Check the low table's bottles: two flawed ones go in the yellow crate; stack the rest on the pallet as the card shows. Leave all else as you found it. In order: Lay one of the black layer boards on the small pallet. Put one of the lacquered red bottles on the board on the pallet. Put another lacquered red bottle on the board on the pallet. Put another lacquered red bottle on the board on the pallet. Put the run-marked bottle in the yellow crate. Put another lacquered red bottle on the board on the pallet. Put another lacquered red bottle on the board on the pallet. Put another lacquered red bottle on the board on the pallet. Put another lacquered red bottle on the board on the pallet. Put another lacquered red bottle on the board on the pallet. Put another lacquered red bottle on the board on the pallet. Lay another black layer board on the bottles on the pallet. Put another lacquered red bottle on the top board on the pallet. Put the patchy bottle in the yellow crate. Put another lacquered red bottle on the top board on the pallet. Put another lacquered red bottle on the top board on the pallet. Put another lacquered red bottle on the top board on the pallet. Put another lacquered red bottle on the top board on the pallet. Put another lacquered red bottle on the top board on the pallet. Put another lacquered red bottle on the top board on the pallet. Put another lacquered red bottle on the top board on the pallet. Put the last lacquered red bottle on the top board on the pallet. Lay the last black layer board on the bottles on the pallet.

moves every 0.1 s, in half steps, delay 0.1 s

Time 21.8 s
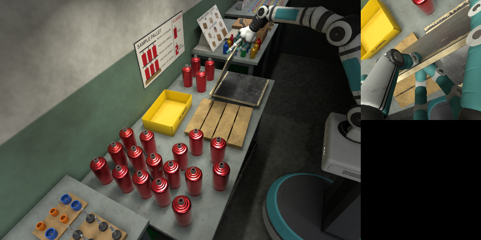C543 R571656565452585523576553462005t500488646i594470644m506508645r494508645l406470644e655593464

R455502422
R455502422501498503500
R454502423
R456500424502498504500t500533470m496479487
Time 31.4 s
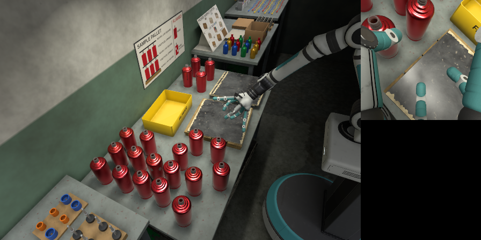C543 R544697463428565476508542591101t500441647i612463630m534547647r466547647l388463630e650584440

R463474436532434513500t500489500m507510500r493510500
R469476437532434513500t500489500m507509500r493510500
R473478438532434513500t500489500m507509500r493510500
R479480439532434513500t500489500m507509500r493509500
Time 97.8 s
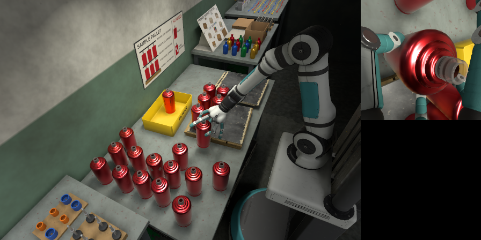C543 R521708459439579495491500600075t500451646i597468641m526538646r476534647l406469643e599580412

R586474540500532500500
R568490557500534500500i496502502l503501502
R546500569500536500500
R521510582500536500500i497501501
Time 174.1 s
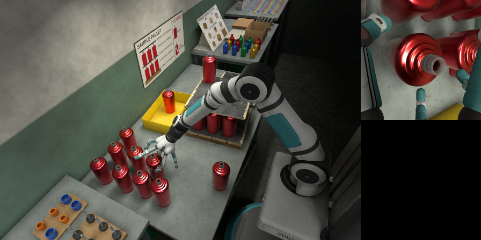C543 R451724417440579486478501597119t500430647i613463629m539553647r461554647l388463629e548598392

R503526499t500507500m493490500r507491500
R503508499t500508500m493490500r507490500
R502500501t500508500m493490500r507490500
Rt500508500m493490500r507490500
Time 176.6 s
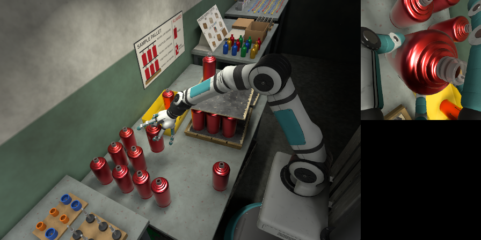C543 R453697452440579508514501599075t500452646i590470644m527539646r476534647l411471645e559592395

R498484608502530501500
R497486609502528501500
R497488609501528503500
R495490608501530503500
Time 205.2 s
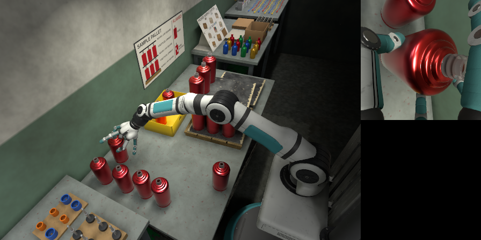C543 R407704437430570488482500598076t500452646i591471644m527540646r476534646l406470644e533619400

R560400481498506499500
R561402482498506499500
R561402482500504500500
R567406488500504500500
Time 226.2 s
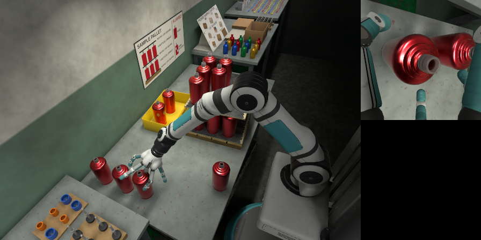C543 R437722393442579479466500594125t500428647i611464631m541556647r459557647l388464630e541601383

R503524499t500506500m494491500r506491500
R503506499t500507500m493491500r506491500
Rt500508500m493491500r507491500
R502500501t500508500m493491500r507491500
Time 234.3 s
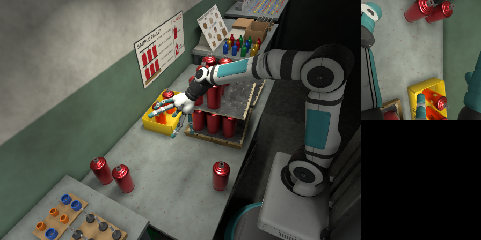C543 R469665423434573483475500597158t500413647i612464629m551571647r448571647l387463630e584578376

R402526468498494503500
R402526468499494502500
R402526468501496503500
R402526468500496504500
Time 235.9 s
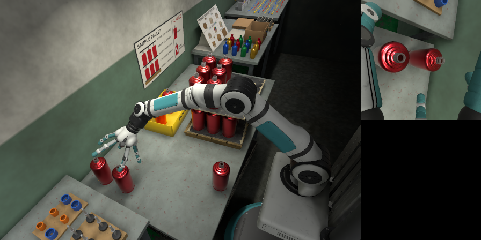C543 R411690402437571467453500588158t500413647i612464629m551571647r448571647l387463630e538606388

R503498502500500500500
hold
R502510501t500503500m498498500r501498500
R502532501t500507500m496495500r504495500
R502558501500498500500t500509500m495493500r505493500
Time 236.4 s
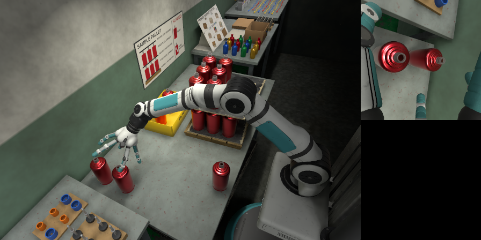C543 R411692402438571467453500588156t500415647i613464629m550570647r449570647l387463630e537607388

R502578501t500510499m494492499r506492499
R501588503t500508499m494491499r506492499
R503588502t500506500m494491500r506492500
R503580502t500505500m494492500r506492500
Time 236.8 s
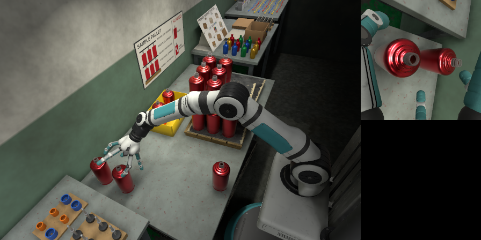C543 R411710403438571466452500588131t500426646i613464629m543559646r457560647l387463630e531616391

R504572500t500505500m494491500r506491500
R502560501t500507500m493491500r507491500
R502546501t500508500m493490500r507491500
R502528501t500508500m493490500r507491500
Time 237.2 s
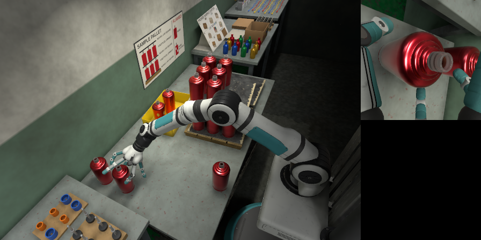C543 R411725403438571466452500588110t500433646i613464629m536549647r464550647l387463630e527623393

R504510500t500508500m493490500r507490500
R504500500t500508500m493490500r507490500
Rt500508500m493490500r507490500
R502500501t500509500m501501500r506491500
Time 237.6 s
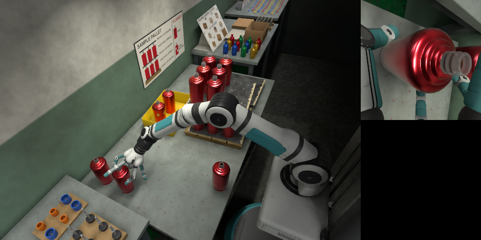C543 R411728403438571466452500588086t500443646i613464629m529540647r472539647l387463630e527624393

R503502499t500510500r503496500
Rt500505499m496494498r503496498
Rt500516496i497501503m486480493r509485494l502501502
Rt500527491i495502504m479471488r516475489l505502505
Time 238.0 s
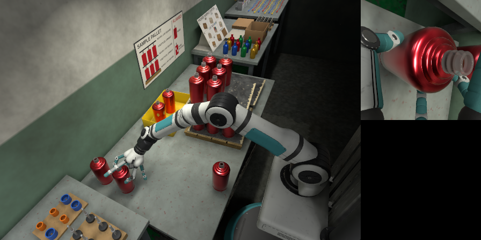C543 R411728403438571466452500588078t500449646i612464629m528538646r476535646l388464630e527624393

Rt500533488i494502505m479471487r518474488l507502506
Rt500534487i494502505l507502506
Ri494502505l506502505
R502498501500500500500i494502504l506502505
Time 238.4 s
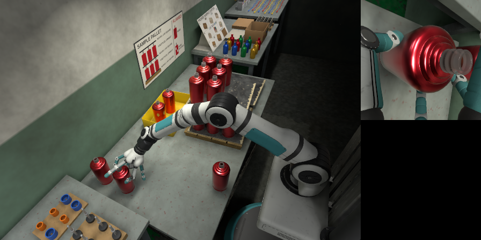C543 R411728403438571466452500588075t500450646i605466635m526537646r477533646l395466636e527624393

Ri494502504
R503498499i494502504m481471487
Ri493502504
R503494499
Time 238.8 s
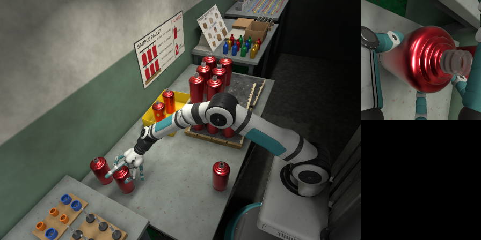C543 R411728403438571466452500588075t500450646i599468639m526537646r477533646l399467639e527624393

R504472500i494502503l501500501
R508444503
R523418505501504503500i496501502m483471488r519476488
R541408502500506500500
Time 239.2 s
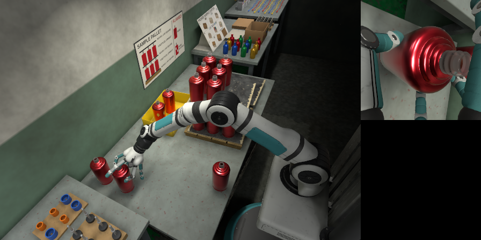C543 R412721403438571467452500588075t500450646i593470643m525537646r476533646l401468640e531617391

R552402500500506500500i497501502
R557402500500506500500
R558402502500506500500
R558402502498506499500
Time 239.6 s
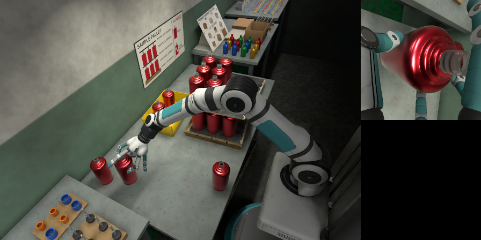C543 R425699403436571471457499590075t500450646i590471645m526537646r477533646l402468641e544600387

R559402500498506499500
R561404501500506500500
R565408506500506500500
R571412512500508500500
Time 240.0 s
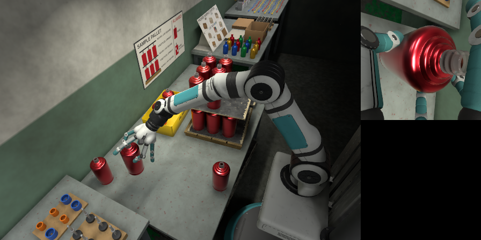C543 R436682403435571473461499592075t500450646i589471645m526537646r477533646l402468641e560587381

R578420519498510499500
R584428525498510499500m483470487r518476488
R590440534500510500500
R594452538500512500500
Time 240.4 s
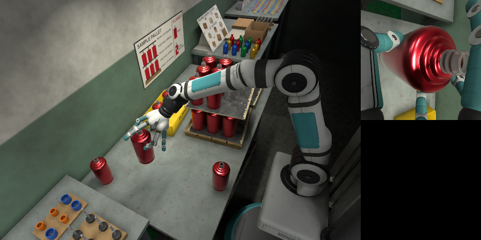C543 R452666407433571478468500595075t500450646i589471645m526537646r477533646l402468641e578579375

R595464544500514500500
R597474549500514500500
R596484554498514499500
R597492557498514499500
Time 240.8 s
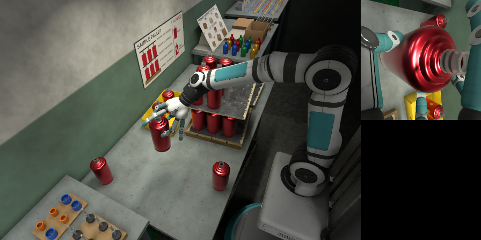C543 R475659418431571486479500598075t500450646i589471645m526536646r477533646l402468641e592576369

R597494557500514500500
R597494557500514500500
R598496555501516498500
R597496557501516498500
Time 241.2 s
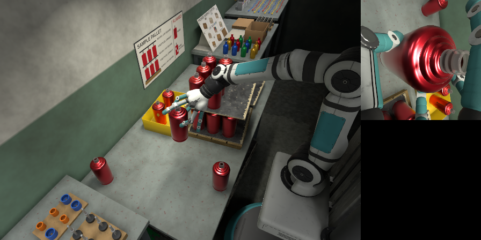C543 R493659429429570492488500599075t500450646i589471645m527536646r477533646l402468641e600575363

R597494557500514500500
R596494558500514500500
R597496557498516499500
R597496557501516498500
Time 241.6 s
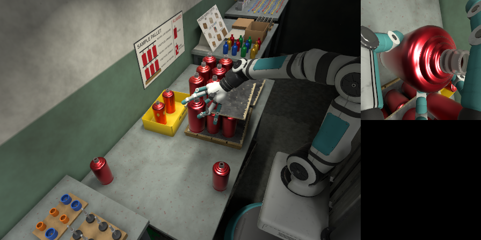C543 R513658441429570499499500600075t500450646i589471645m527536646r477533646l402468641e602576358

R597496557501514498500
R595496556500514500500
R596496558500516500500
R596496558500516500500
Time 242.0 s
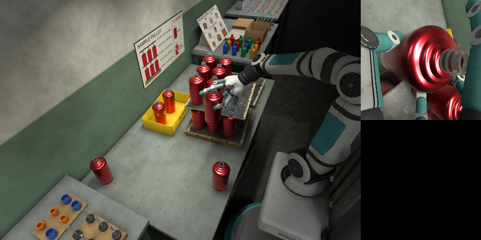C543 R533658453429570507510500600075t500450646i589471645m527536646r477533646l402468641e601576357

R595496560498514499500
R591496562499516497500
R586498569501516498500
R580496575500518500500
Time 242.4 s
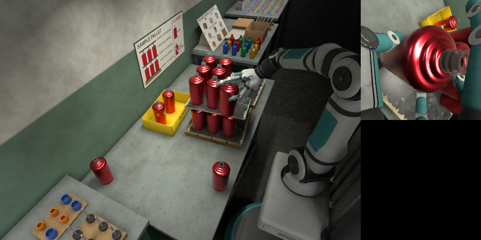C543 R553658466431571515521500598075t500450646i589471645m527536646r477533646l402468641e600575363

R573496582500518500500
R565498588500518500500r517477489
R556498595500520500500
R547498598501520498500
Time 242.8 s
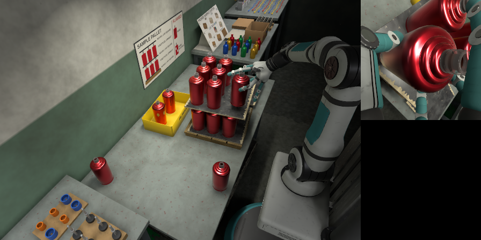C543 R568658484433571523533501594075t500450646i589471645m527536646r477533646l402468641e601577377

R537498602503520499500
R529498604502520501500
R526498604500520500500
R523498602500520500500
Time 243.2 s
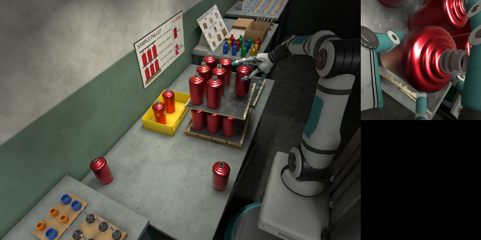C543 R575658506437571532546500589075t500450646i589471645m527536646r477533646l402468641e604581393

R520498596503518499500
R516500583503516499500
R504512557502512501500
R491526532
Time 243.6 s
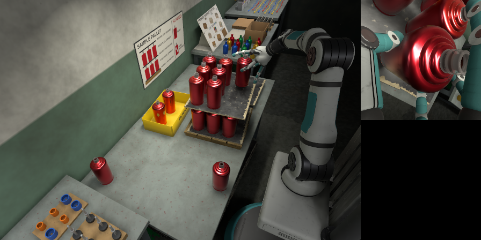C543 R579659526442571540557500582075t500450646i589471645m527536646r477534646l402468641e605586405

R487532513
R492526502
R499512497
R502502497
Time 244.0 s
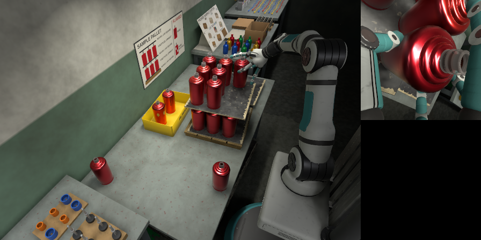C543 R577666529442571541558500582075t500450646i589471645m527536646r477533646l402468641e604588408

hold
hold
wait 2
R499494494
hold
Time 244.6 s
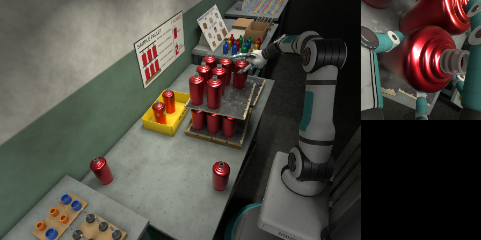C543 R577666529442571541558500582075t500450646i589471645m527536646r477533646l402468641e604588408

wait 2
Rt500526492m486477491r512483493
R499494497t500509498m495492498r504494498l499500500
R500490496t500499500m500500501r500501500
R500486496m501500500
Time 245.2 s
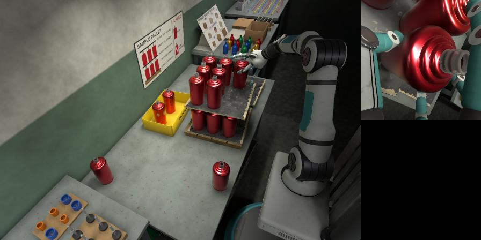C543 R577666529442571541558500582076t500448646i589471645m526537647r476534646l402468641e604588408

R502468497m501500500r500501500
R502448497500502500500t500500499m501500499l501500501
R503428492500508500500t500498500m502501499r498502500
R502416485500514500500t500494500i508497496m505506500r494507500l496498497
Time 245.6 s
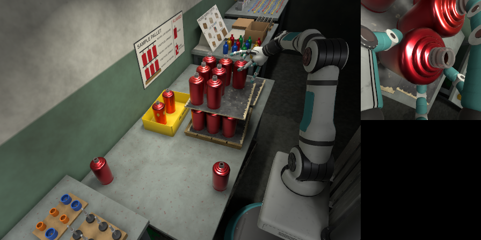C543 R577658529443571542559500581079t500447646i589471645m527538647r476535646l401468641e604586404

R500410474500518500500t500490501i515495491m507509500r490512500l492498494
R494412461500520500500t500489500i516495490m508510500r489514500l491497493
R474436443499508497500t500489500i514495490m508510500r490513500l494498495
R452464427498494496500t500489500i510497492m507510500r491511500l491497492
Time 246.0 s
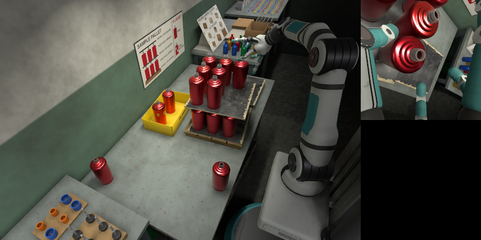C543 R577640523449571549569500573104t500436646i603466637m535547647r466547647l396466637e602580390

R437486420497486498500t500489500i507498494m507510500r492510500
R430496416497482498500t500488500m507510500r493510500l492498493
R429502414498478496500t500489500m507510500r493510500l493498494
R430500413498478496500t500488500m507510500r493510500l496499496
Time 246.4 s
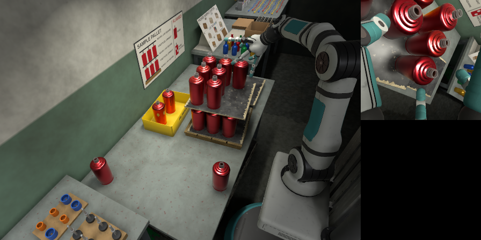C543 R563637505446573542561499579134t500422646i612464630m543559647r457559647l391465633e599577377

R430500413497478498500t500492501m507509500r493509500l497499497
R432500414495478497500t500494501m505507500r495507500
R430502416496478495500t500497500
R429502417498478496500t500500499
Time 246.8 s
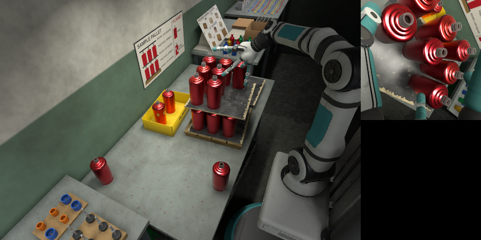C543 R545638484442576530545499589158t500411647i612464630m551571647r449571647l387464629e600575366

R428500416498478496500
R428500416497478498500t500502500
R424504421497480498500
R420508425498482499500
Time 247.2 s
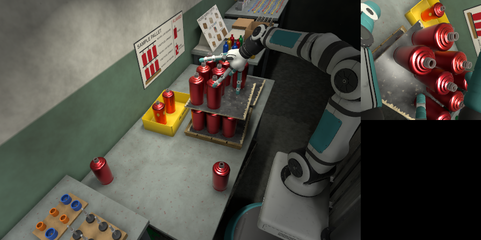C543 R531638467440577521533499594158t500412647i612464630m552571647r449571647l387463629e602576359

R414512434498484499500
R410516440498486499500
R405520449499488502500
R403522455501490503500
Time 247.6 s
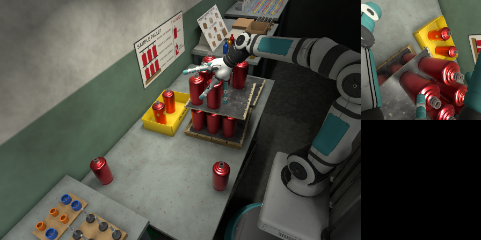C543 R512642453440579514522499598158t500413647i612464630m552571647r449571647l387463629e602575360

R400524463501492503500
R398526466500494504500
R398528471500494504500
R398528473500494504500
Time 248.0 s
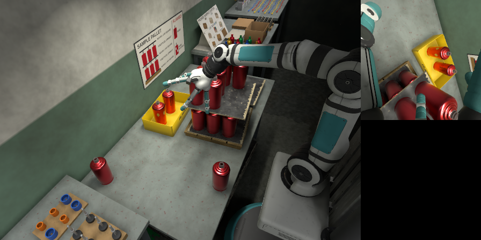C543 R487648443438577511516499599158t500413647i612464630m552571647r449571647l387463629e596576367

R398530473500496504500
R397528472500496504500
R397528472500494504500
R398528473501494506500
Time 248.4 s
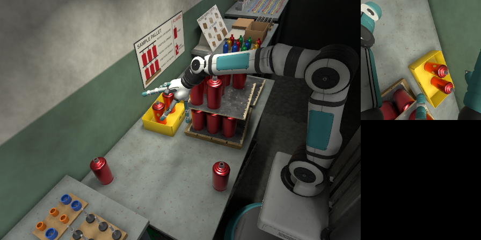C543 R464655437436577508512500599158t500413647i612464630m552571647r449571647l387463629e583578375

R398528473501496506500
R398526473500496504500
R398526473500496504500
R398528473501496506500
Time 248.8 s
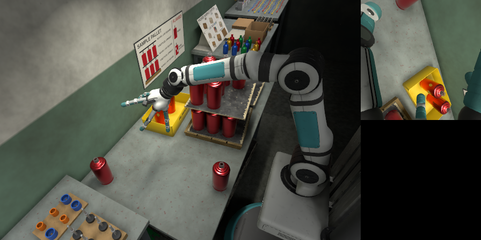C543 R444660431435575506509500600158t500413647i612464630m552571647r449571647l387463629e568583380

R398528473501496506500
R398528473500496504500
R398528473500494504500
R397528475500494504500
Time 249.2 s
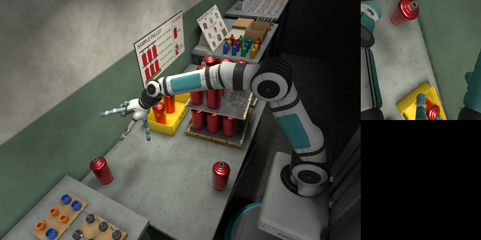C543 R422667425433574504506500600158t500413647i612464630m552571647r449571647l387463629e551593383

R397526475501496506500
R397528475501496506500
R399528476500496504500
R402532478500494504500
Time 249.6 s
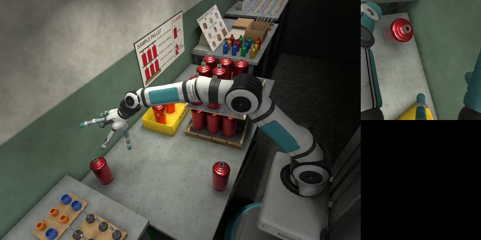C543 R399673418431573501502500600158t500413647i612464630m552571647r449571647l387463629e534609385

R415546484500492504500
R433562490500490504500
R458562499500490504500
R480552506500492504500
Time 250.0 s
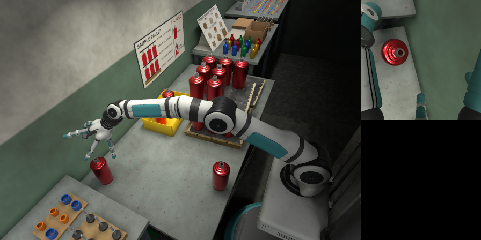C543 R381685414430572497495500600158t500413647i612464630m552571647r449571647l387463629e522630387

R495528508
hold
hold
R504498500500500500500
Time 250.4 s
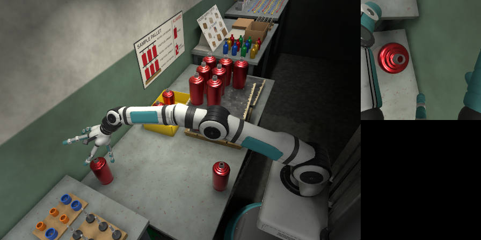C543 R379690415429571495493500600158t500413647i612464630m552571647r449571647l387463629e521633388

R503502502t500501500r501499500
R503522502t500505500m497497500r503496500
R505546503t500508500m495494500r505494500
R505570503t500510500m494492500r506492500
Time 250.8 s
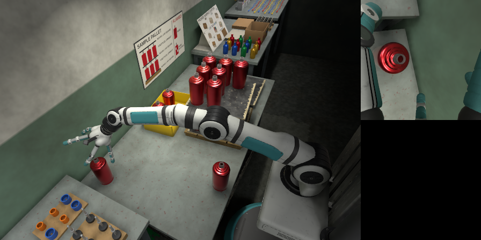C543 R380695415430571495493500600150t500417647i612464630m549568647r452567647l387463629e520635388

R507584504t500509499m494492499r506492499
R507590504t500507499m494492499r506491499
R505586503t500505500m494492500r506491500
R504576500t500505500m494491500r506491500
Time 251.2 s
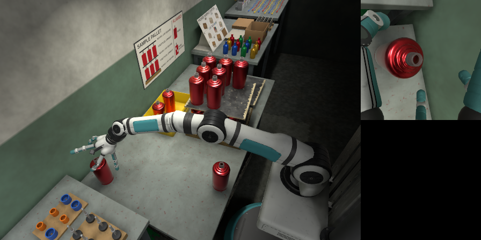C543 R380712415430571495493500600128t500427646i612464630m542559647r458558646l387463629e518642389

R504566500t500506500m494491500r506491500
R504552500t500508500m494491500r507491500
R504538500t500508500m494491500r507491500
R502518501t500508500m493490500r507490500
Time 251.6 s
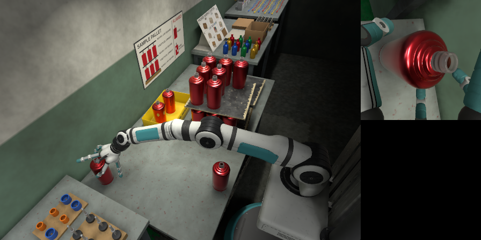C543 R380726415430571495492500600107t500435646i612464630m535549647r466547647l387463629e517649389

R502504501t500508500m493490500r507490500
R504500500t500508500m493490500r507490500
Rt500509500m493491500r506491500
Rt500509500m500501500r503496500
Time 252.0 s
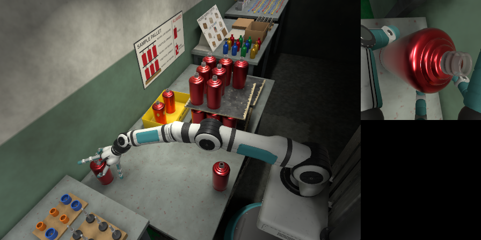C543 R380728416430571495493500600081t500446647i612464630m528538647r474535647l387463629e517650390

R504500498t500510500r500501500
Rt500506499m495493498r504495498l501500501
R503500499t500516496i496501503m486479493r511483494l505501504
Rt500527490i494502505m480469487r518473488l506502505
